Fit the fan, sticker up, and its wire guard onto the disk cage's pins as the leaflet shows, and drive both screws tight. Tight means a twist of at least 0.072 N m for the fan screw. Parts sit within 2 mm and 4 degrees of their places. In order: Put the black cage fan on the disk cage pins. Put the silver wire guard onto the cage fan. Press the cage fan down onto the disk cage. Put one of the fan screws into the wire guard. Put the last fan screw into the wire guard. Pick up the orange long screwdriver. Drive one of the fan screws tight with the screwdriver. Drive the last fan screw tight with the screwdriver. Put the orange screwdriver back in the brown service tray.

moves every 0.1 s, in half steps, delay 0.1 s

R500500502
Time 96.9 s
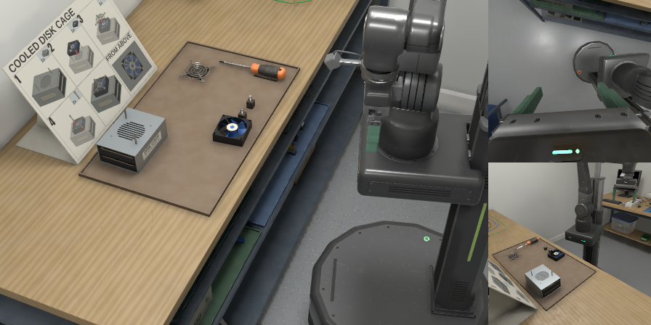C545 R556745517500600500515500599110e595669599

B501503500
B503512500
B507523500
B510535500
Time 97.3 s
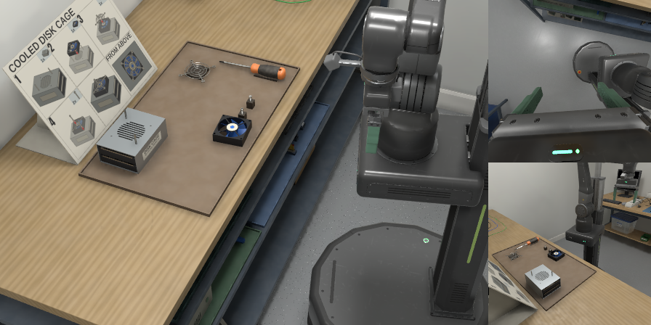C545 R555745515500600500515500599110e594669597

B513545499
B515553499
B517558500
B518562500
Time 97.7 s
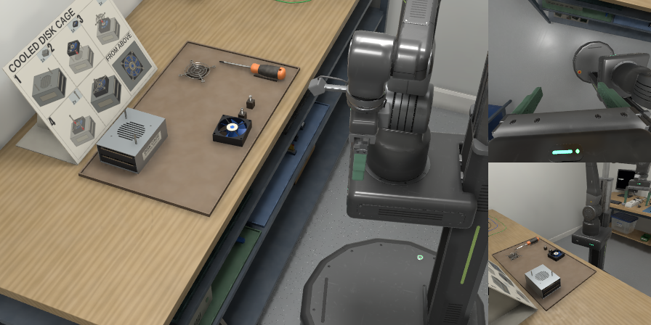C545 R546745495500600500516500599110e586669580

B519563499
B519563499
B517560499
B515555500
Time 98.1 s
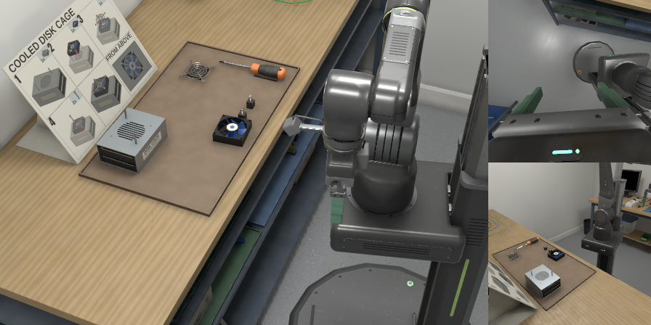C545 R533745470500600500516500599110e574669555

B514547500
R500498504 B511538500
B508527499
B505516500
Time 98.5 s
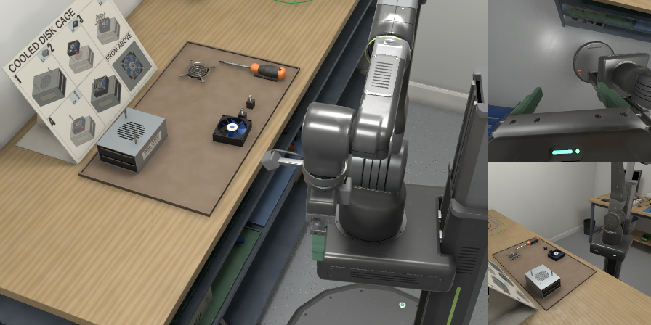C545 R525745452500600500516500599110e565669536

hold
hold
hold
hold
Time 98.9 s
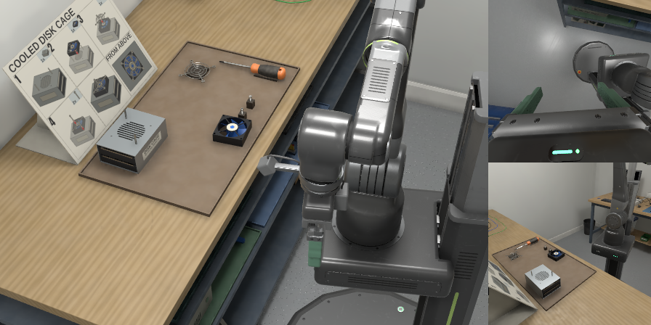C545 R524745450500600500516500599110e563669532

hold
hold
hold
R495504516500496500492
R490512537500490500500
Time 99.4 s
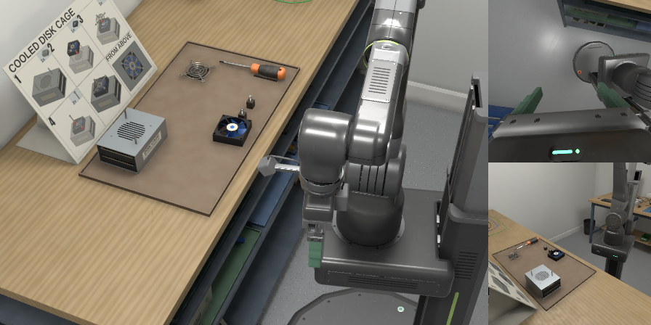C545 R524745450500600500515500599110e564669532

R481520565500484500500
R477530589500478500500
R472534606500472500500
R470536612500470500500
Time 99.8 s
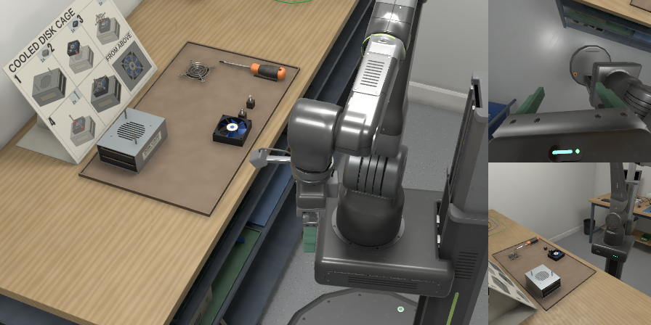C545 R520750462500600500505500600102e567670539

R468538616500470500500
R468540616502470502500
R468540616502470502500
R466538614502470502500
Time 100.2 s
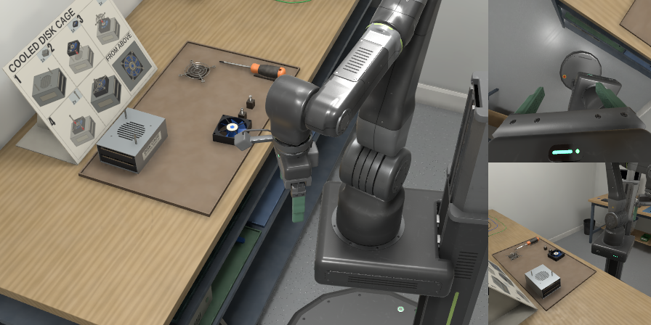C545 R513759489500600499479501598102e582674547

R466538614502470502500
R466538614502470502500
R466538616502470500500
R466540616502470500500
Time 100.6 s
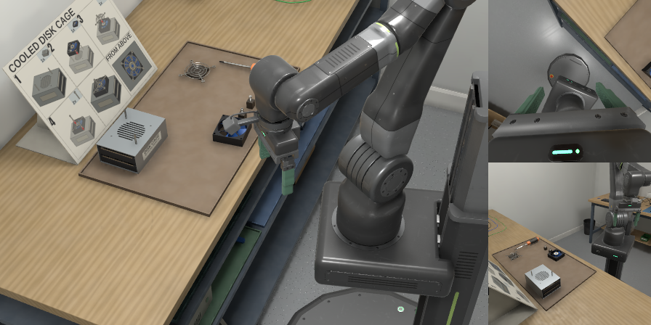C545 R506767513500600499458501591102e588673535

R466540616504470502500
R466538616504468502500
R466538616502468502500
R466540616502470500500
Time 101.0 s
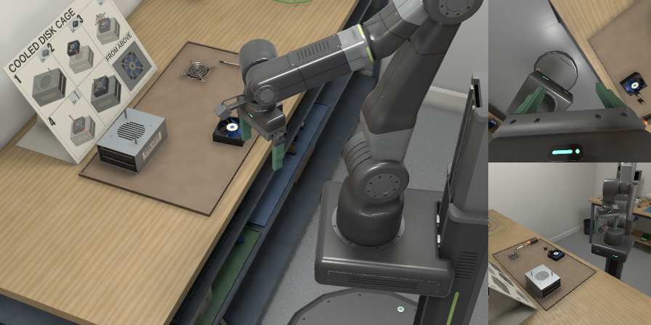C545 R500775538500600499439501579102e576670523

R466540616504470500500
R466540616504470500500
R466538618502470502500
R466538618502470502500
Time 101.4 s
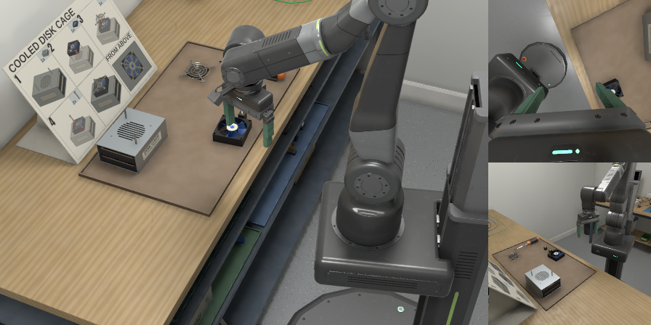C545 R493784562500600499423501564102e553669526

R468540616502470500500
R468542614504470500500
R468546612504470500500
R469554604502472500500
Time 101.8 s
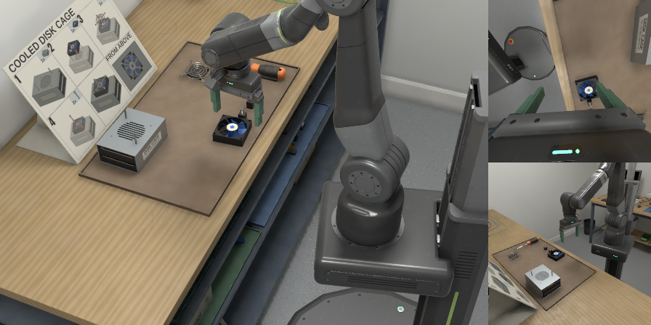C545 R487791583500600499412501548102e538672536

R476564579502480500500
R487568549502486502500
R493552520
R498530506
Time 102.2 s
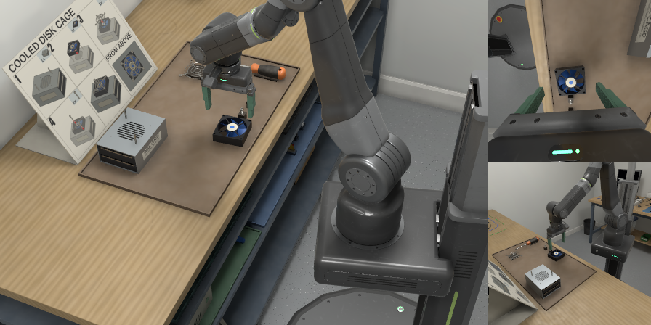C545 R483804601500600499406501533102e524679551

R500512500
hold
R500500498
hold
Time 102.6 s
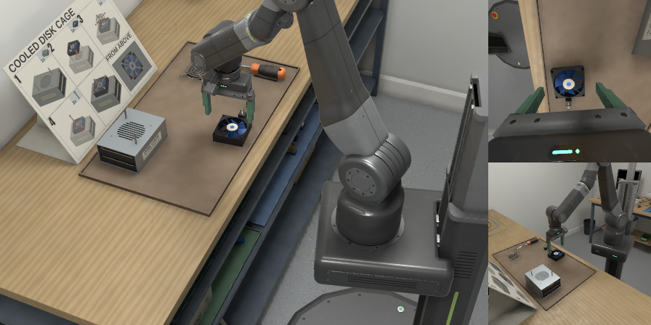C545 R482809602500600500405500532102e521681553

hold
hold
R502498498
hold
R502498496
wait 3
R502510502
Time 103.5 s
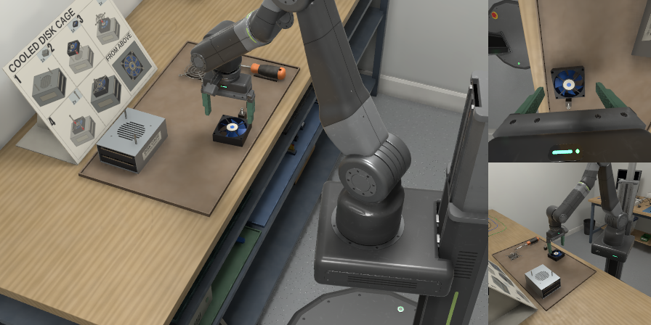C545 R482809601500600500405500532102e521681553

R504524504
R508540508
R508548508
R506546506
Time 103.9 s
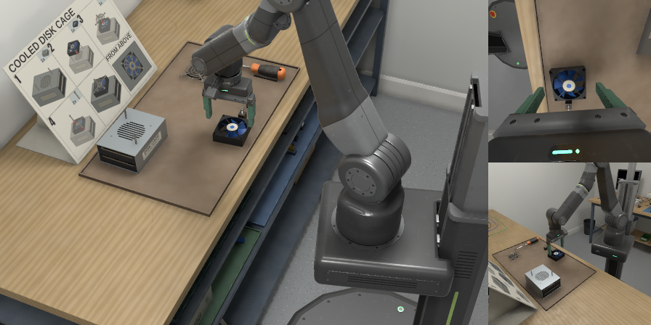C545 R483815603500600500405500532102e517684557

R504540502
R502526500
R500514498500500500472
R502504498
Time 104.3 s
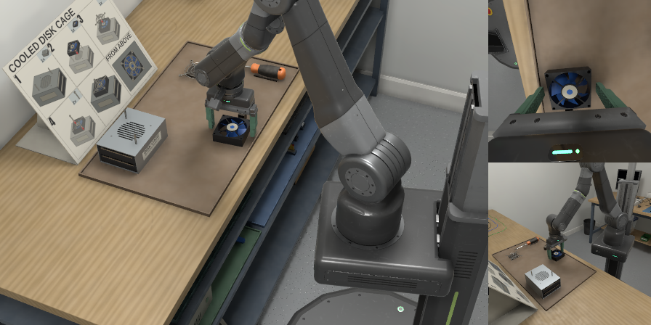C545 R483823603500600500405500532102e513688560

hold
hold
hold
hold
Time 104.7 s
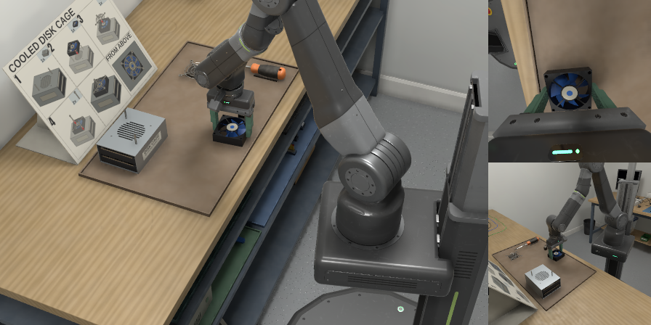C545 R484823603500600500405500532079e513688560

R500498498500500500493
hold
R502498498502500500504
hold
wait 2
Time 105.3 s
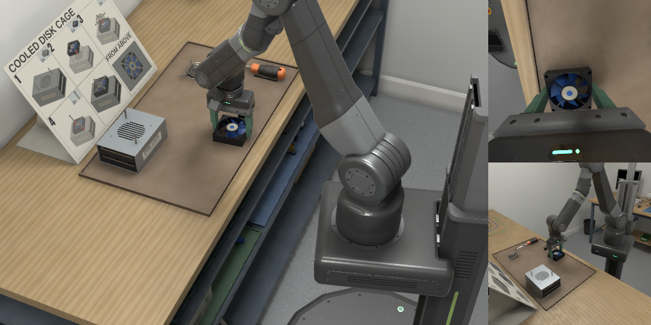C545 R484823603500600500405500532079e513688560

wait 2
R502480498
R500458498
R492424496
R478400495
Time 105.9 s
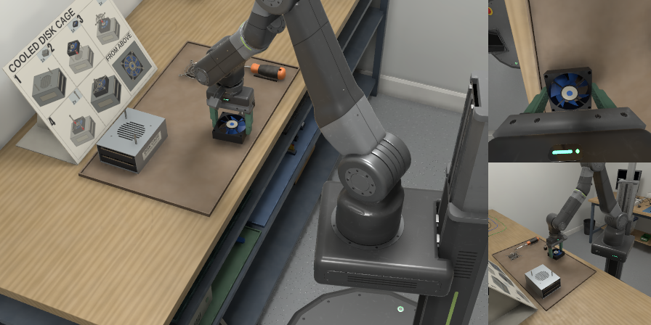C545 R483817603500600500405500532079e518684556

R451396489500502500500
R423410484498504500500
R397438479498506500500
R383466478500506500500
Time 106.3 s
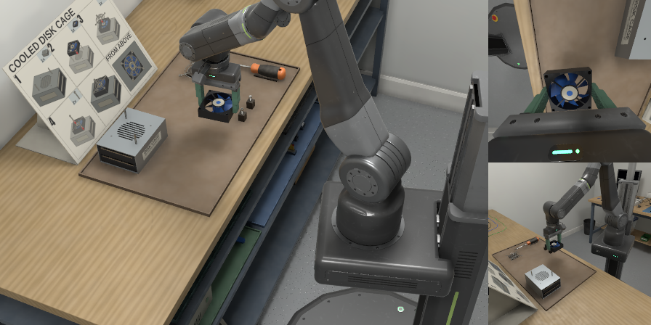C545 R471797601500600500406500534079e520681549

R374488475500506500500
R374496475500508500500
R375498477500508502500
R379498476500506502500
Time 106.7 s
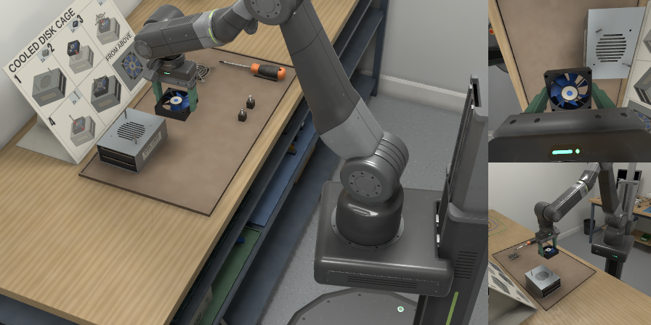C545 R447794597501600500408501539079e508686549

R393502478500506502500
R413506483
R449510491500502502500
R482514495
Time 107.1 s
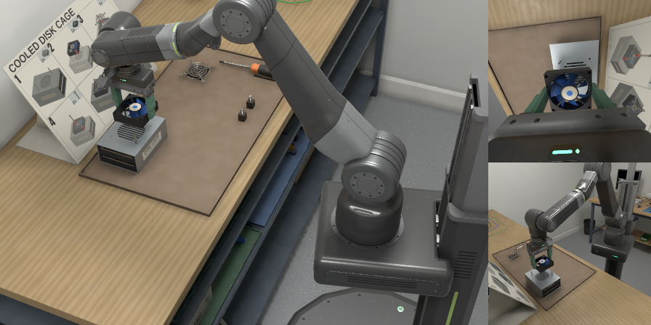C545 R422795592501600500409501542079e493697548

hold
R502502498
hold
hold
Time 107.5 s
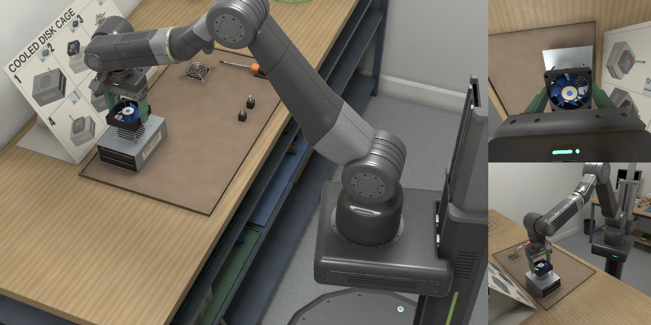C545 R421797592500600500410500543079e492698548

R502500500
R502504500
R500508500
R500510500
R500510498
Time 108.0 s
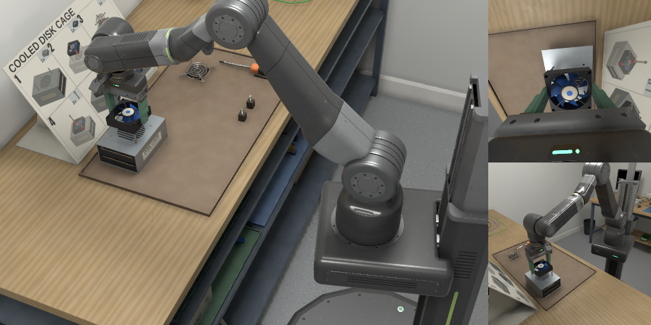C545 R421799592500600500409500543079e491698549

R502508498
R502508498
R502508500
R502510500
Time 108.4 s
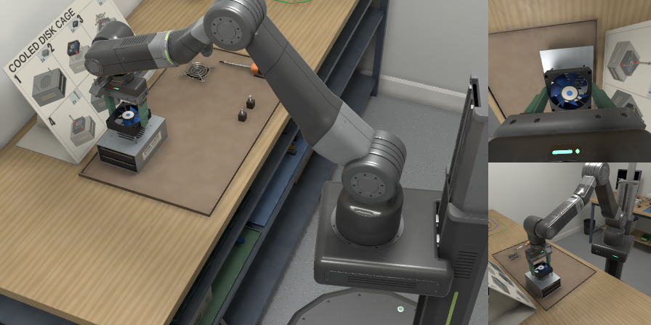C545 R421801592500600500410500543079e491699549

R502508500
R502510500
R502510500
R502510500
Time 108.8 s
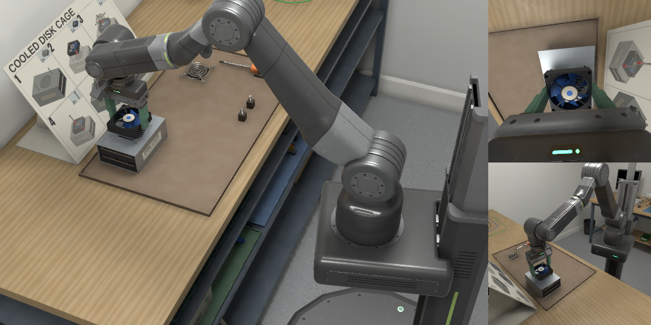C545 R421803592500600500410500543079e490700549

R502508500
R502508500
R502510500
R502510500
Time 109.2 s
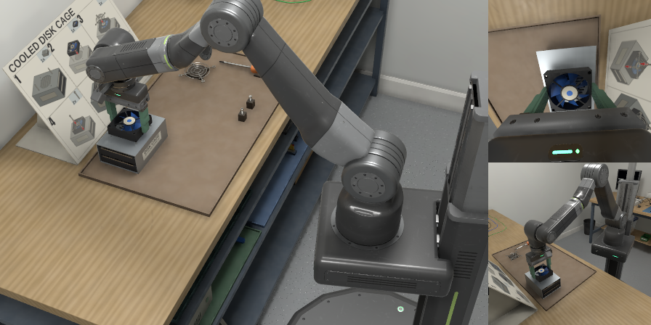C545 R421806592500600500410500543079e489701550

R502508500
R502506500
hold
R502498500
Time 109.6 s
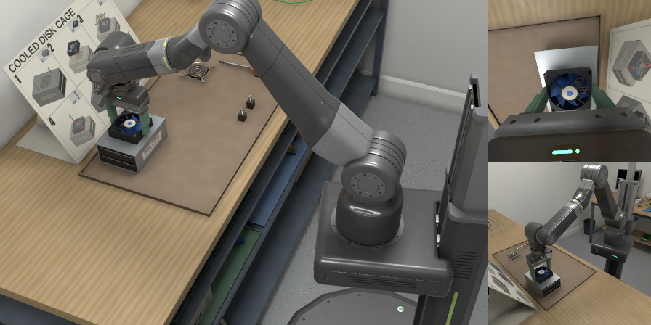C545 R421808592500600500410500543079e489701550

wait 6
R502498500500500500522
hold
hold
hold
hold
hold
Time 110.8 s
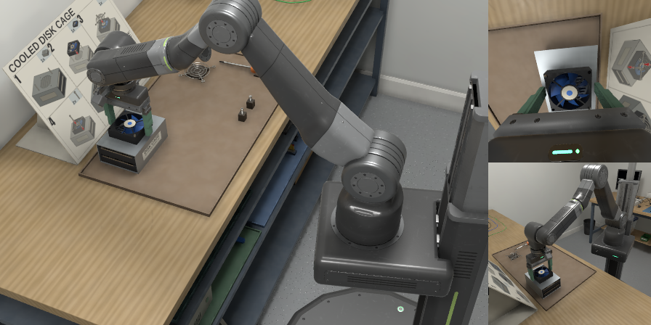C545 R421807592500600500410500543101e489701550

R502496498
R502480498
R504462502500500500493
R515444523
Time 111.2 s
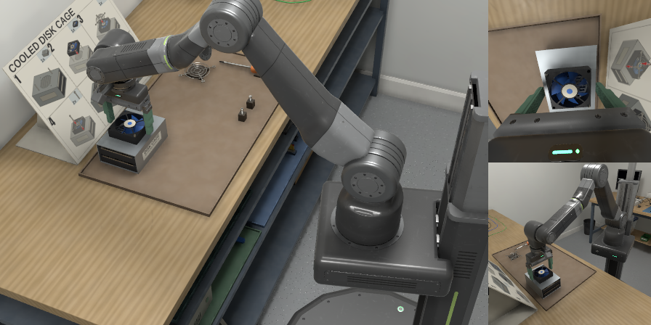C545 R421805592500600500410500543101e489701550

R529444551
R542474580
R551512599
R556532609500498500500
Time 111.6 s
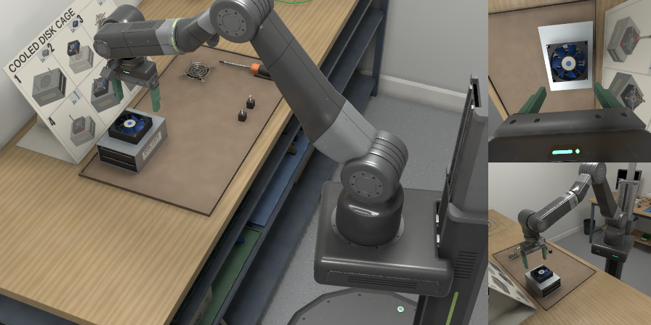C545 R427797605500600500410500543094e494698554

R556534609
R556532609
R556532609
R558532609
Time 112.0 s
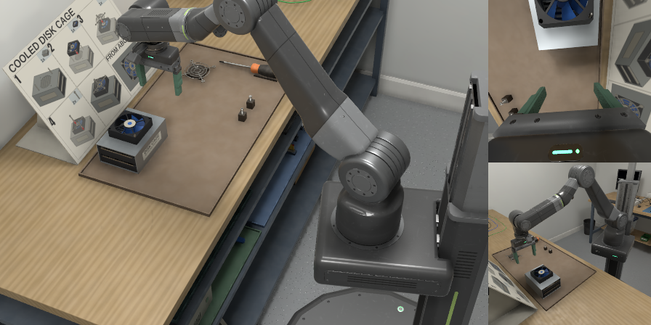C545 R441806632500600499409500542094e496705571

R558532607
R556532607502498500500
R554532605
R549528594
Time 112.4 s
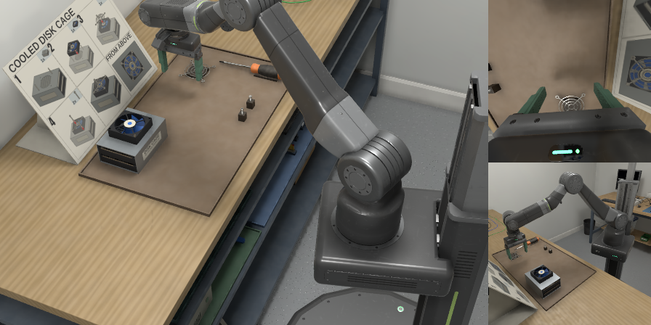C545 R452813655500600499409500541094e499715586

R542524576
R529514549
R515506525
R507500510
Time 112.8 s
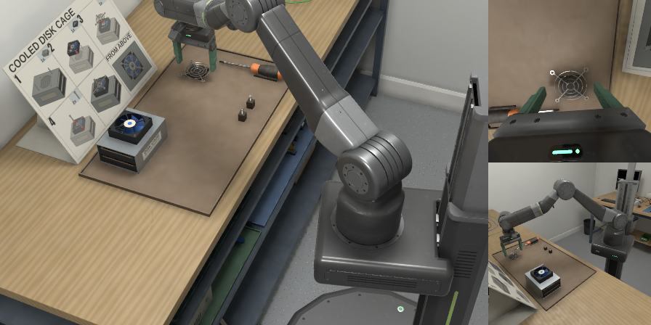C545 R459817667500600500409500541094e501721593

hold
hold
hold
R498512496
R496526494
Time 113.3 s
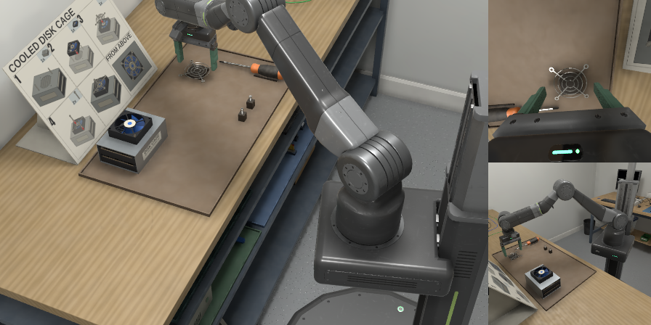C545 R459817668500600500409500541094e501721594

R498526496
R500514498500498500474
R502506498
hold
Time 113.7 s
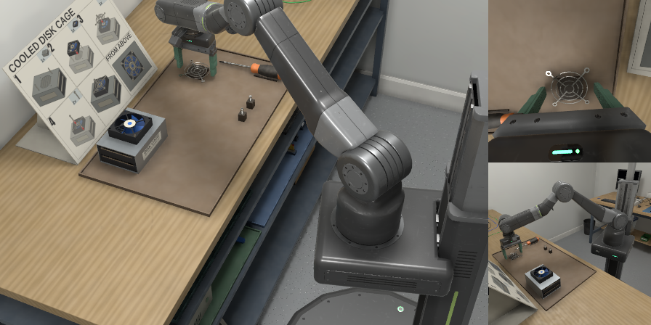C545 R458822668500600500408501540094e499724595

hold
hold
hold
hold
R502496498500500502494
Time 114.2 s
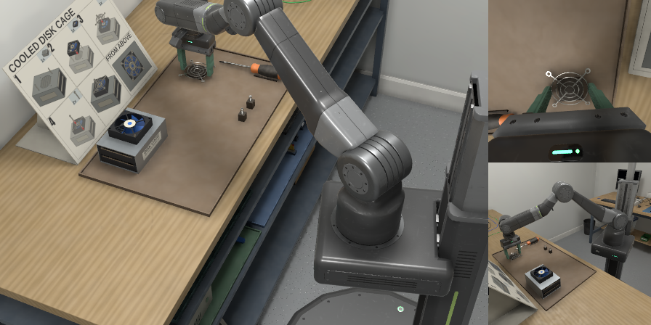C545 R458823667500600500408501540073e499724595

hold
hold
hold
R500482498
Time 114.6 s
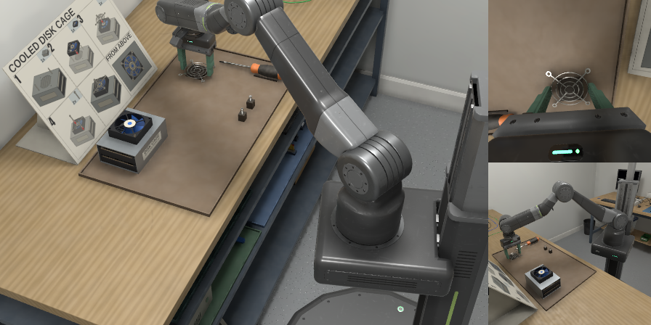C545 R458823667500600500408500540073e500724595

R500462496
R495434486
R491414472
R477414447
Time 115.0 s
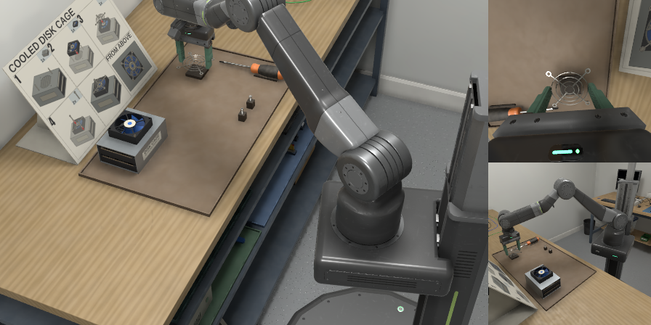C545 R457810665499600500409499540073e501717591

R464428424500502498500
R455454406
R452474396
R450488392
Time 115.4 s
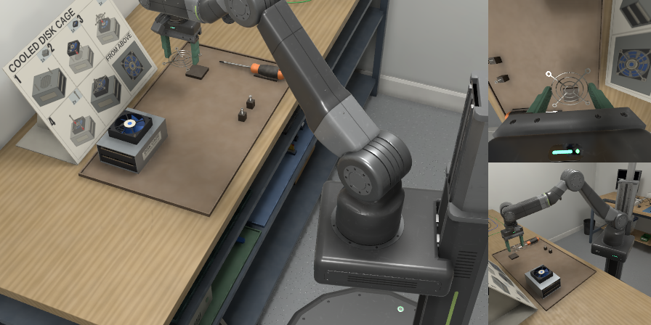C545 R449800649500600500409500541073e500709581

R450490390
R450492390
R448490393
R448490393
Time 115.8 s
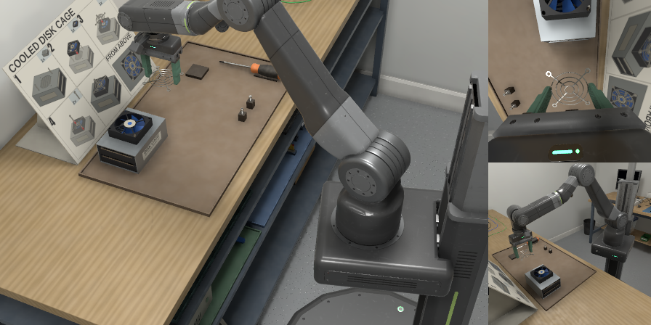C545 R438799627500600500409500541073e498702568

R448490393498502502500
R450492392
R452492396
R459498410500500500500
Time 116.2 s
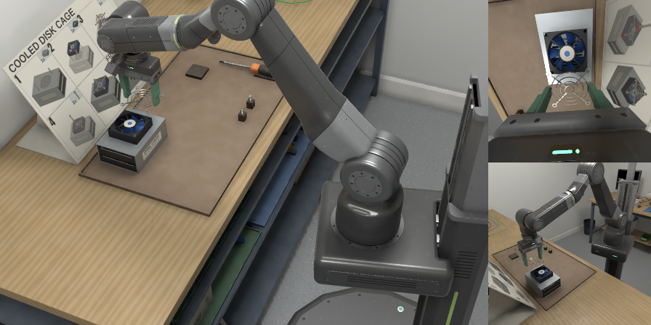C545 R425797601500600500409500542073e494698553

R468504430
R482508459
R495512484
hold
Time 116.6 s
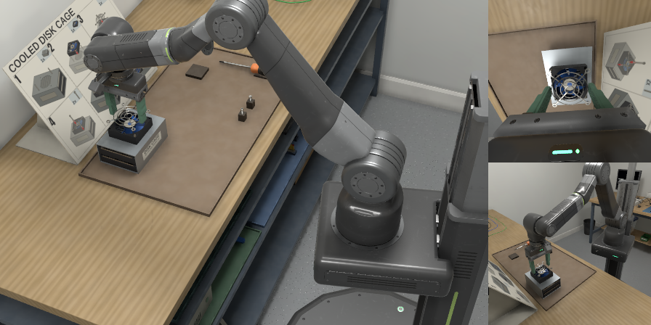C545 R421799592500600500409500542073e492698549

R502502500
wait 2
R502500498
R502504498
R502508500
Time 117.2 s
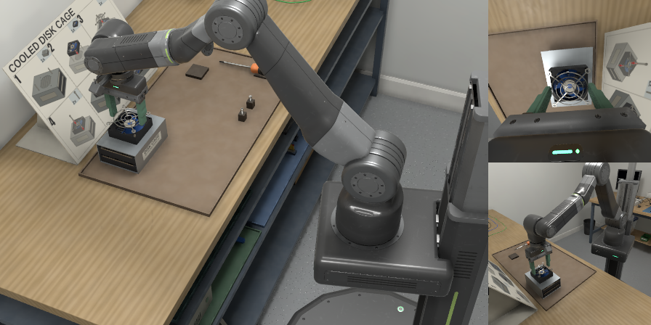C545 R421800592500600500409500542073e491698549

R502510500
R502510500
R502508498
R502508498
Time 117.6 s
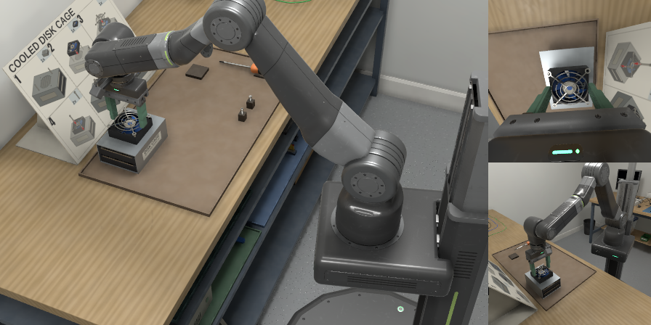C545 R421802592500600500409500542073e491699549

R502510498
R502508498
hold
hold
R502500500
R502498500500500500521
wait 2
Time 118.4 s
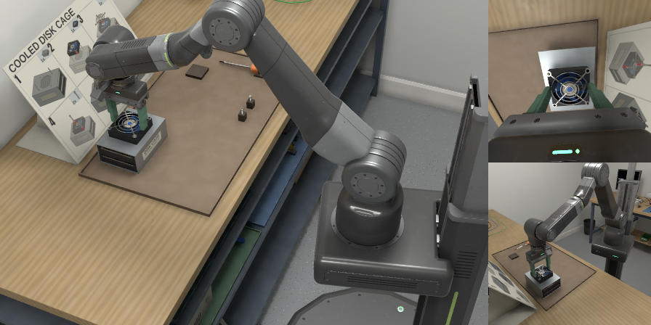C545 R421803592500600500409500542073e490700549

hold
hold
hold
R502496498
R502480498
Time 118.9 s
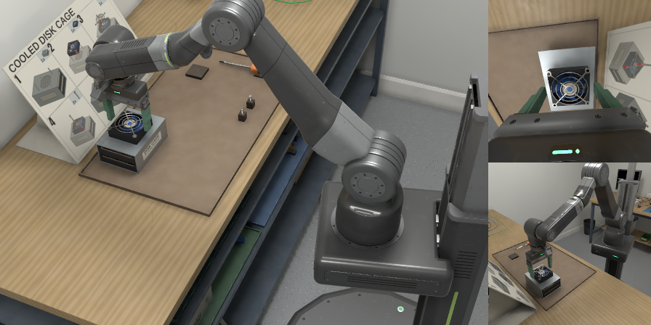C545 R421803592500600500409500542094e490700549

R508464502500500500460
R537456512500500500460
R571464524500500500460
R598488535
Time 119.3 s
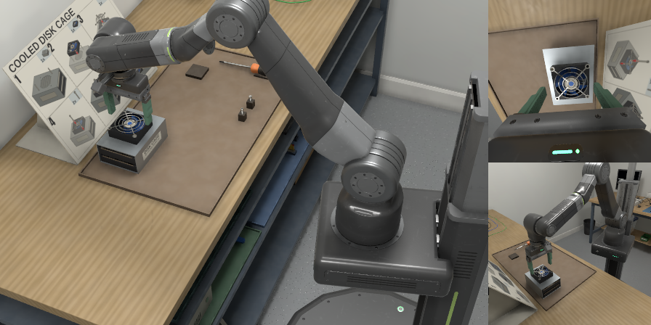C545 R424798593500600500409500542094e494696549

R612516540500500500460
R616530542500500500460
R618530542500500498472
R618530542502500498500
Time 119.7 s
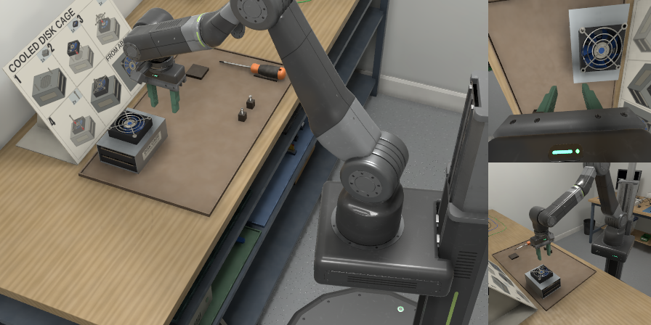C545 R449800602499600499409500542027e508688553

R616530542
R616530540
R614528540
R602526535
